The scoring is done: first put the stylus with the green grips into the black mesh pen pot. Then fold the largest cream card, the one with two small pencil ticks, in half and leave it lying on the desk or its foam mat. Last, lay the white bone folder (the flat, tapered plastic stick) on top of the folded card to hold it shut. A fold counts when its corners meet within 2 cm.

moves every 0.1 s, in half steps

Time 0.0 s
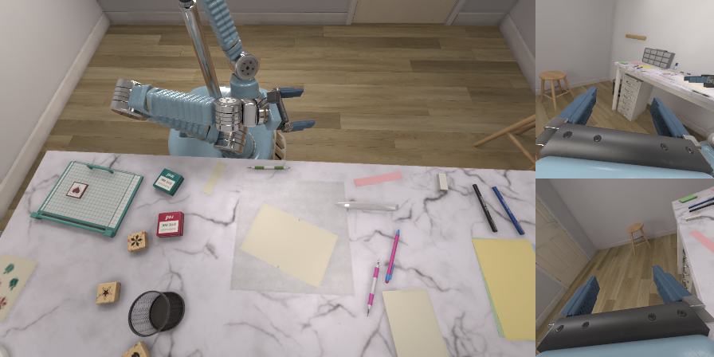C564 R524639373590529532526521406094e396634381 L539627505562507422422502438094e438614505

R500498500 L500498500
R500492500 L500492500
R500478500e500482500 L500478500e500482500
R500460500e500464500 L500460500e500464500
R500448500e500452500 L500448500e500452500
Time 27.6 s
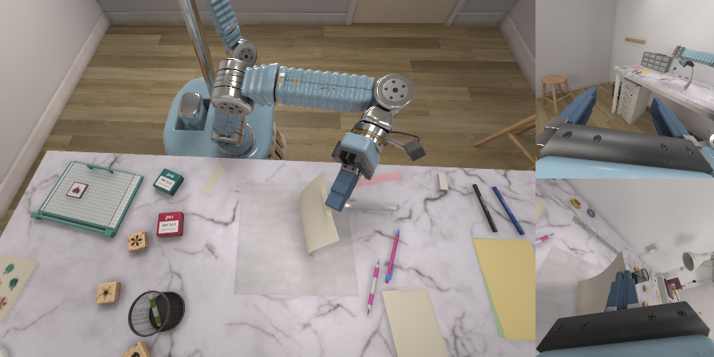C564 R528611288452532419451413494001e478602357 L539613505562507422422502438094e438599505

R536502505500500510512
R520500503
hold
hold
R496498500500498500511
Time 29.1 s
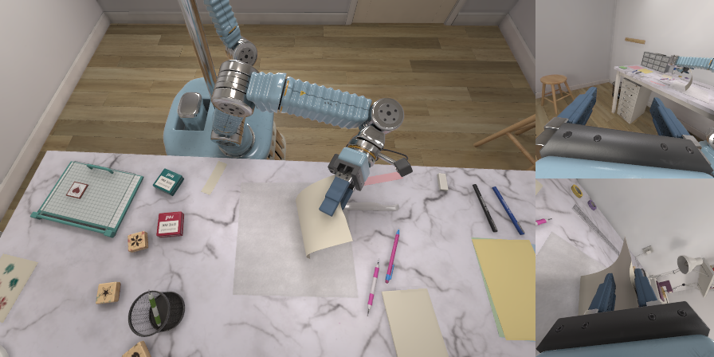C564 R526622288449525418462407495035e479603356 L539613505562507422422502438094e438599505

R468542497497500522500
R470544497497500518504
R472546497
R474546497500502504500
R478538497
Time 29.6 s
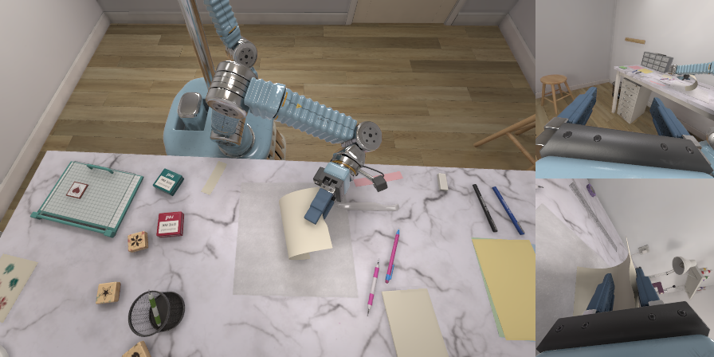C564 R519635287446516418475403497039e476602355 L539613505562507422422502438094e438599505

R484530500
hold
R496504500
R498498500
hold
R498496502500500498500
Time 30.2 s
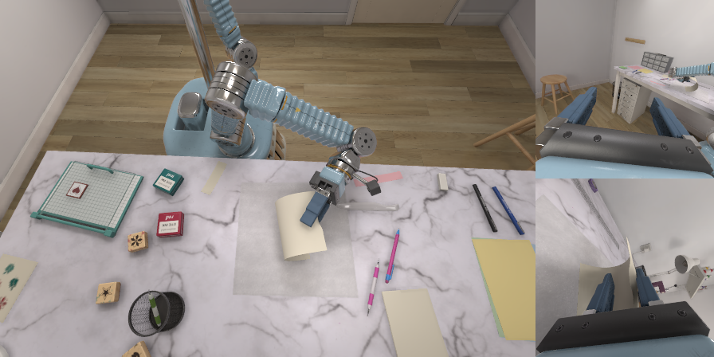C564 R517638287445517418475403497039e476603355 L539613505562507422422502438094e438599505

hold
hold
R494508500502504496503
R490520498504508490506
R484534496508512484500
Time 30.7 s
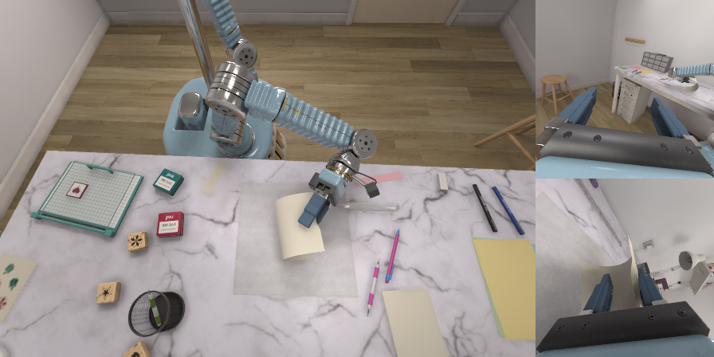C564 R516641286444521420470405496045e476603355 L539613505562507422422502438094e438599505

R482540497511514478503
R486544498509512474500
R490542500507506474500
R494536500505502478500
R496528502502500484500
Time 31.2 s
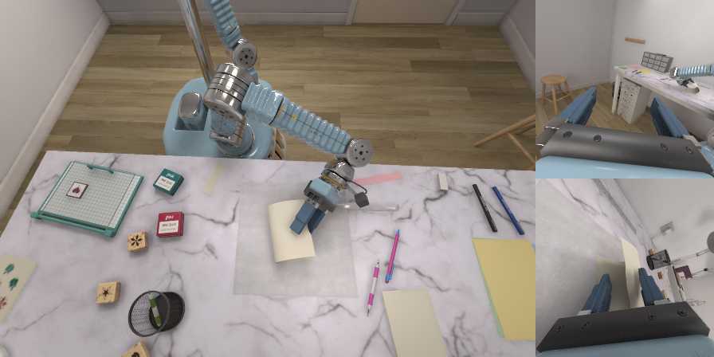C564 R514651286444536426452412493048e475603354 L539613505562507422422502438094e438599505

R498522500
R498518500
R498510500
R500502502500500500503
R498502500502500500503
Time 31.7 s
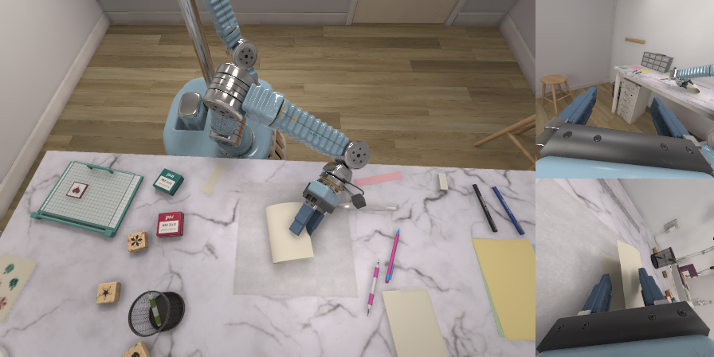C564 R514654286445537425451413494050e476603354 L539613505562507422422502438094e438599505

hold
hold
R500504500
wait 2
R498510500504500484490
R496514500507500470490
R494512498507500460491
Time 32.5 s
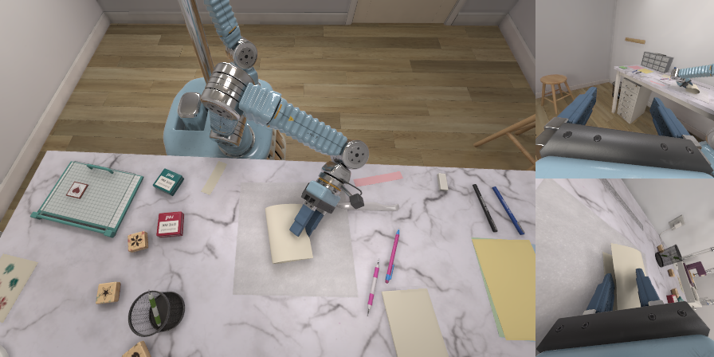C564 R514655286448543426443418492039e473602354 L539613505562507422422502438094e438599505

R496512498507498458500
R498504500510498450500
R498492500510500438515
R504498500512500420500
R508506500515500406514
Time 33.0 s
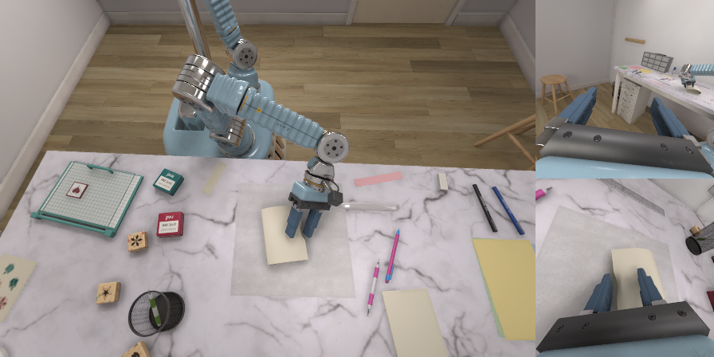C564 R513656286470564429416447488044e456599358 L539613505562507422422502438094e438599505

R508512502515500410500
R504512502512500424500
R502516502507498452500
R500516502505498476500
R500510500
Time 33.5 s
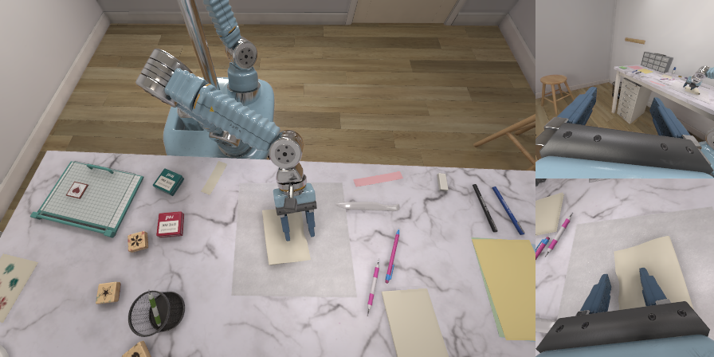C564 R515660286514575435401506485051e438600363 L539613505562507422422502438094e438599505

R500508500
hold
hold
R498504498502500488500
R496502498505500476488
R490502498507500470500
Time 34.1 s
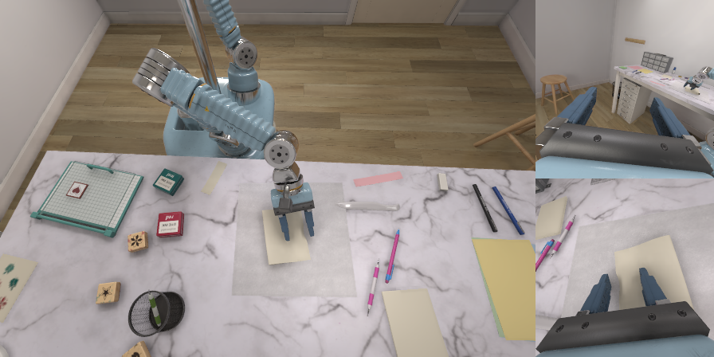C564 R514659286520574436402514485048e435600364 L539613505562507422422502438094e438599505

R486504498507500474478
R484508496504500484500
R484508496502500492488
R482510495
R486510498502500504500
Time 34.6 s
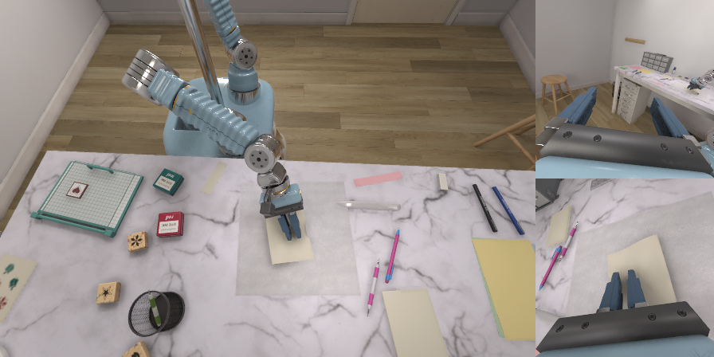C564 R511659286530572437405527485014e428602366 L539613505562507422422502438094e438599505

R490512498499500524500
R498516498495502542500
R502516498494502550500
R500516498497502548513
R494514496509502538500
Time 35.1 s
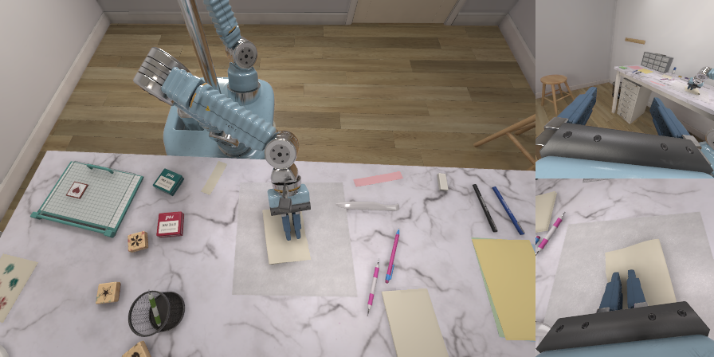C564 R511660286508575434401498485015e438600363 L539613505562507422422502438094e438599505

R488512494523502529524
R484516492534502515500
R484518494536502505513
R478518493536504503500
R484520494536502503514
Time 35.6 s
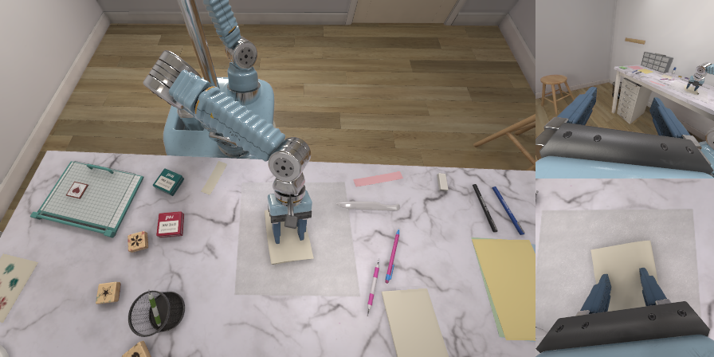C564 R508660285500588453401493485051e444599360 L539613505562507422422502438094e438599505

R480518493538502505500
R482520493536502505515
R480518493536502507500
R484520496534500505500
R488520498524500501500
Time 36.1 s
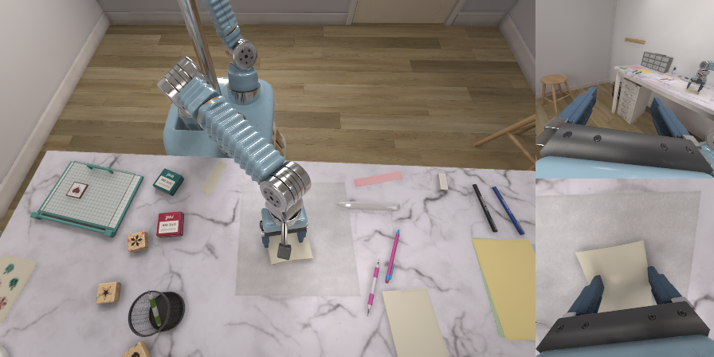C564 R504662284499598481401497485077e453600356 L539613505562507422422502438094e438599505

R492522498510500496500
R494526500504500494500
R496526500502500496500
R496516500
R496504498502500502500
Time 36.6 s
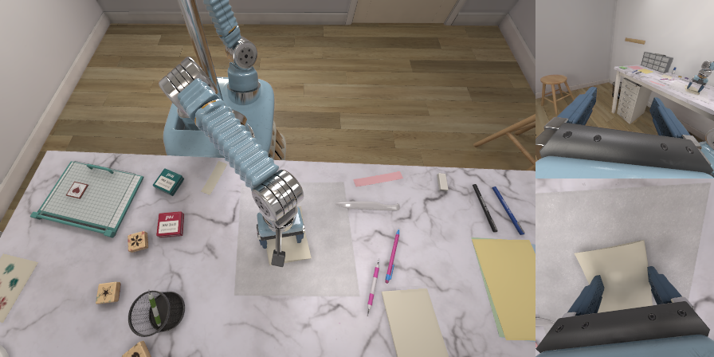C564 R503662284504599486401502486077e453600355 L539613505562507422422502438094e438599505

R496480498
R494456498500498500490
R488436500500498500490
R480434499500498500490
R476446493500500500481
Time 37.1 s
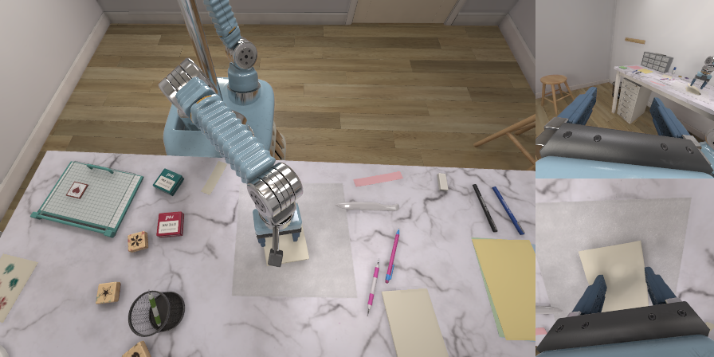C564 R501652283503599487401501485068e452600356 L539613505562507422422502438094e438599505

R476460485500500500464
R479480475
R481494467500500500475
R481506461
R485512462498500500489
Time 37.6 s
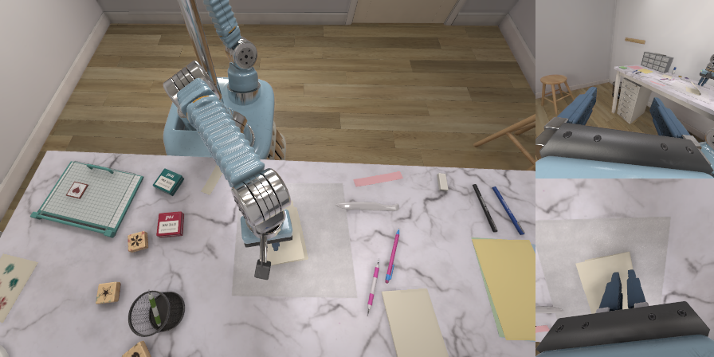C564 R495648277503599487401501485014e456601354 L539613505562507422422502438094e438599505

R489516468
R491514476
R494508486
hold
hold
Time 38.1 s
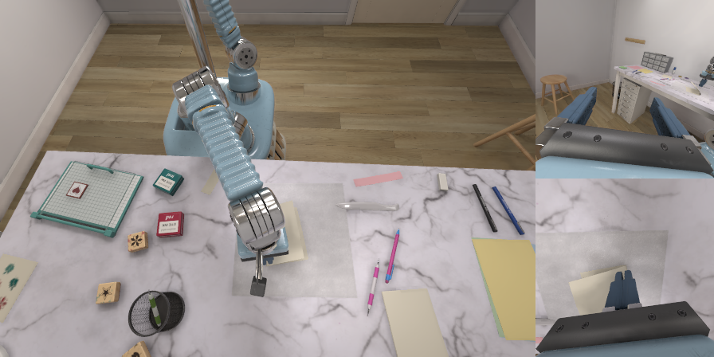C564 R494651271503599486401501485003e460602352 L539613505562507422422502438094e438599505

hold
R500512502
R500526502502500502500
R502542502
R500548502
R500542500
